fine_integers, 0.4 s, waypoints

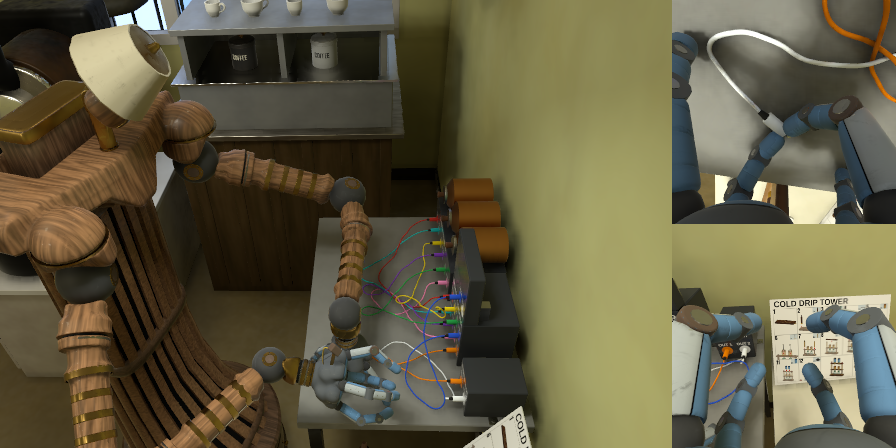R 757 -161 226, 97 17 -18, 0 -72 -70, 76, tips 0 -48 179, 48 0 179, 0 48 179, -48 0 179. L 609 -27 12, 0 0 -100, 27 96 0, 6, tips 0 12 162, 122 0 174, 0 -13 162, -122 0 174. Base. Camera 915 -870 1328, -27 72 -64, 95 31 -5
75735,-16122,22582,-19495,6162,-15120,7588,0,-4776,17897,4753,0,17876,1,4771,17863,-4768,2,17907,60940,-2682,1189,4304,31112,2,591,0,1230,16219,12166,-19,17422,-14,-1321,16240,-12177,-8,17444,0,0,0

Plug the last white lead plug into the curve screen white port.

75342,-15612,22389,-19401,5998,-15020,7576,0,-4783,17906,4743,-34,17897,2,4752,17897,-4779,-5,17902,61088,-1265,5278,3488,31150,-59,0,0,-1078,13966,11566,-19,17722,-15,2134,12571,-11575,-8,17687,17,8,0
